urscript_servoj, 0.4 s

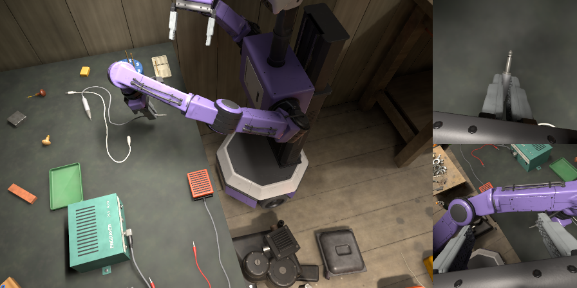R joints 135 3 123 56 66 122 -35, 386 85 370, 32 58 -75, 91 -41 7, 94. L joints 121 5 70 44 63 156 140, 545 84 68, -27 5 -96, 21 98 0, 12. Torso joints 452. Base. Camera 515 812 981, -15 -51 -85, -96 27 1
servoj([2.3613, 0.0602, 2.1551, 0.9709, 1.1590, 2.1305, -0.6094]) # right
rq_move(0) # right
servoj([2.1084, 0.0933, 1.2251, 0.7661, 1.1069, 2.7213, 2.4403]) # left
rq_move(223) # left
set_torso([0.452])
set_base([0.000, 0.000, 0.0000])

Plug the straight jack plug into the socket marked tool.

servoj([2.3604, 0.0602, 2.1554, 0.9722, 1.1588, 2.1297, -0.6083]) # right
servoj([2.2509, -0.0027, 0.8708, 0.6639, 1.2514, 2.7801, 1.8429]) # left
rq_move(255) # left
set_base([0.000, 0.000, 0.0001])
